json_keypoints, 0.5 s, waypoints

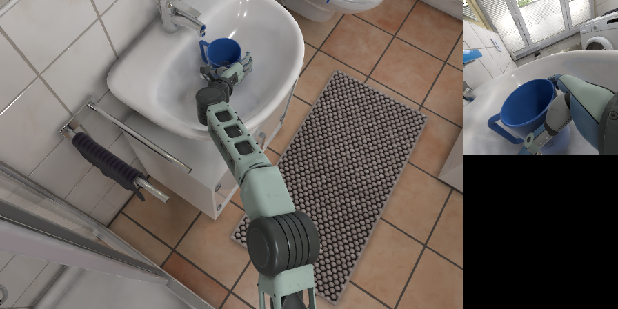R 941 -803 810, 73 -49 -47, -56 -83 -1, 81, tips 13 -31 89, 18 110 90, 3 111 91, -11 111 88, -26 104 72. Camera 561 -256 1746, 19 -31 -93, -83 -56 2
{"arm": {"points": [853.1, -744.5, 867.0, 969.2, -761.7, 810.8, 912.9, -845.1, 810.1], "thumb": [12.5, -30.9, 88.6], "index": [17.6, 109.9, 89.5], "middle": [3.2, 110.5, 91.0], "ring": [-10.7, 111.1, 87.9], "little": [-25.6, 103.7, 71.7]}}

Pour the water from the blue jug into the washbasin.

{"arm": {"points": [856.5, -747.5, 864.4, 972.7, -764.8, 808.4, 916.4, -848.2, 807.8], "thumb": [12.5, -26.9, 93.6], "index": [17.6, 104.9, 93.5], "middle": [3.2, 105.5, 95.0], "ring": [-10.7, 105.1, 91.9], "little": [-23.6, 98.7, 76.7]}}
